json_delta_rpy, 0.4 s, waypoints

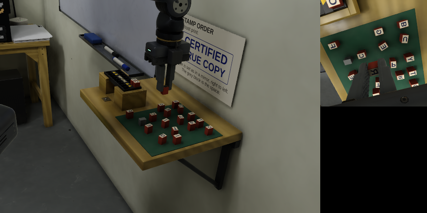R 323 -437 935, 0 0 -100, 60 -80 0, 16. Base. Camera -501 -464 1304, 88 3 -47, 9 -99 9

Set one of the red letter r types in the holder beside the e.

{"arm": {"position": {"x": 71.9, "y": 79.7, "z": -1.5}, "rotation": {"roll": 0.2, "pitch": -0.2, "yaw": 0.0}, "grip": 0.00}}
